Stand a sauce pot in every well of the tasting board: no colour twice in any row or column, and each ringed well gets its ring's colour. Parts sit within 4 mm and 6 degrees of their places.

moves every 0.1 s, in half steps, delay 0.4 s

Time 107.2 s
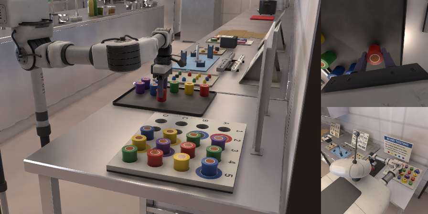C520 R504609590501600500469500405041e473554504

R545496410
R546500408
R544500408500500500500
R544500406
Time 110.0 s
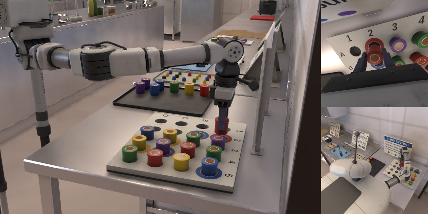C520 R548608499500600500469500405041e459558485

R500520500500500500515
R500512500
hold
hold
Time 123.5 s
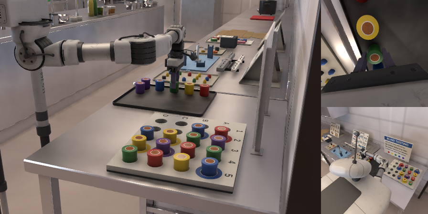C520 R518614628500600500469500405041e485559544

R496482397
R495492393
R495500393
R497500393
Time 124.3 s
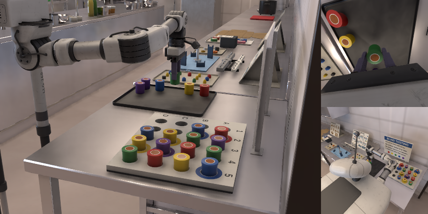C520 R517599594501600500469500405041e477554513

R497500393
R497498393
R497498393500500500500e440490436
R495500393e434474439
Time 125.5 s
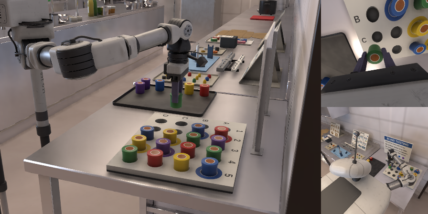C520 R514599526500600500469500405041e441554471

R499530488
R500526496
R500516500
hold
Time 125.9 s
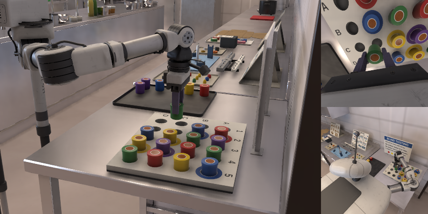C520 R514604510500600500469500405041e435557467

hold
R500514500
R500532500
R500538500
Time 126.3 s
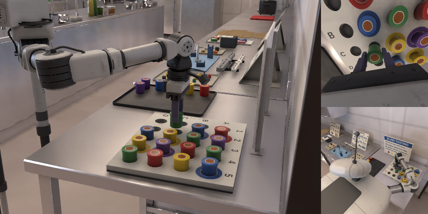C520 R514607509500600500469500405041e434559467

R500534500500500500514
R500520500
hold
hold
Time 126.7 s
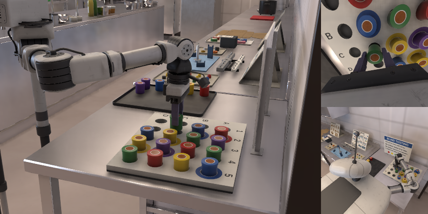C520 R514613509500600500469500405041e434561467

hold
hold
hold
hold
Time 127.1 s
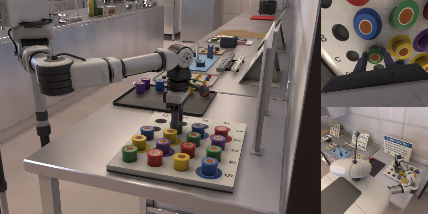C520 R514615509500600500469500405055e434563467

R500476502
R497452510
R490450537
R481464566
R475480588
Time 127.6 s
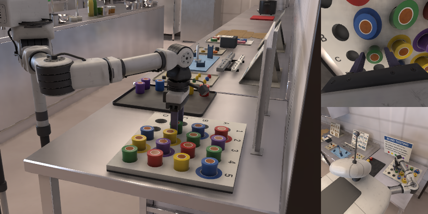C520 R514612510500600500469500405055e434562467

R470494599
R467500603
R469500603e545502529
R469498603
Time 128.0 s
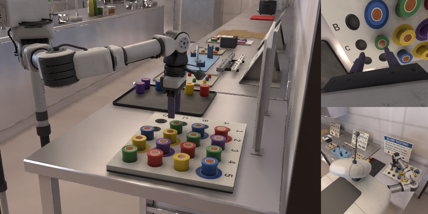C520 R510605522500600499469500405055e438557469

R469500603
R469500603
R469500603
R469500603
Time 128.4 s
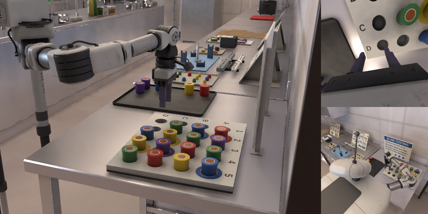C520 R503605545500600499469499405055e447556475

R469500603
R469500603
R469500603
R469500603
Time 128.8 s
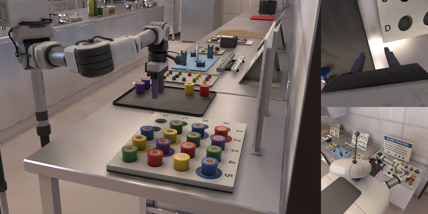C520 R497605567500600499469499405055e459554486

R469500603
R469500603
R469500603
R472500598
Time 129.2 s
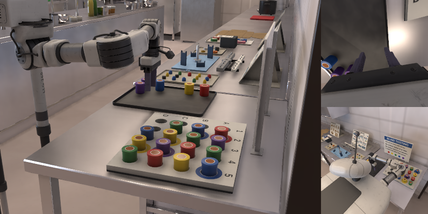C520 R490605590500600499469500405055e471552502

R473500588
R479500566
R487502545
R494512523
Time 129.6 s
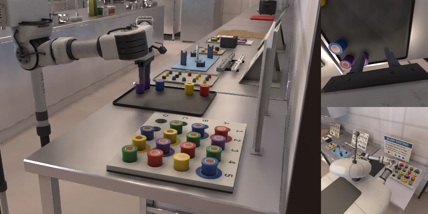C520 R483605612500600500469500405055e480550522

R497520508
R498516500
hold
hold
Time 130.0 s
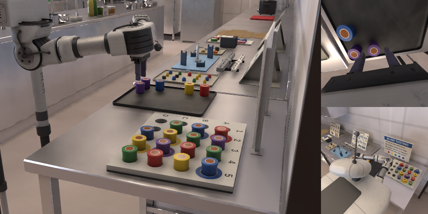C520 R480606623500600500469500405055e482550533

hold
R500526500
R498548500500500502461
R498542500
R500522500
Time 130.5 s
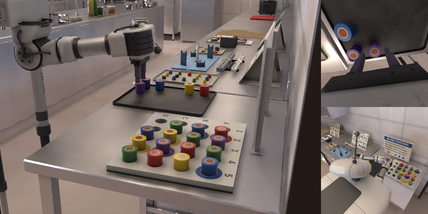C520 R480608623500600500469500405055e483551532

R500508500
hold
R500502500500500500490
R500502500500500500490
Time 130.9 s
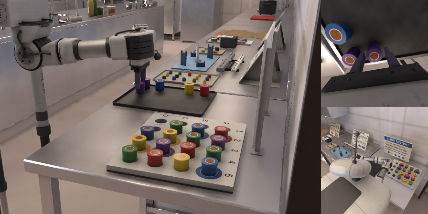C520 R480616623499600500469500405049e483555533

R500498500500500500490
R500482500
R500460498
R501436492
R504424480
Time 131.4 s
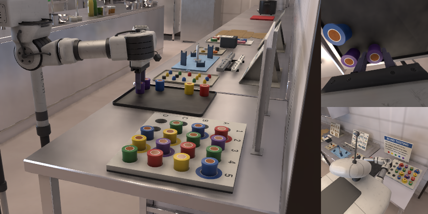C520 R480616623500600500469500405041e483555533

R509440449e485478448
R515464415e477494415
R517484395e468502400
R515496391e460508395
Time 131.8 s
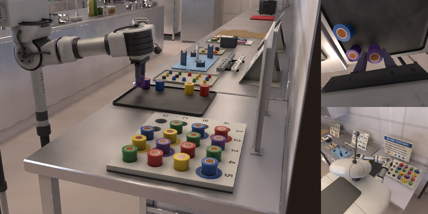C520 R480604621500600500469500405041e482549530

R515500391e454510399
R517500391e448512402
R517500393e443514408
R517500393500500500500
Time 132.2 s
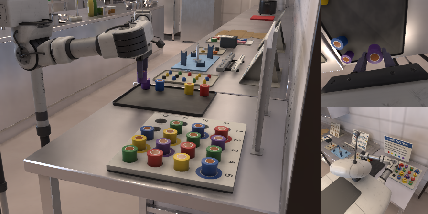C520 R483599600500600500469500405041e475549510

R517500393
R517500391
R517500391
R517500391
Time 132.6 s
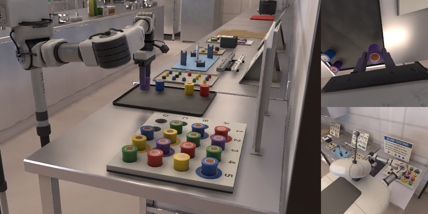C520 R488599574500600501469501405041e463552490

R517500391
R517500393e422480454
R519500393e427476462
R517500393e433494467
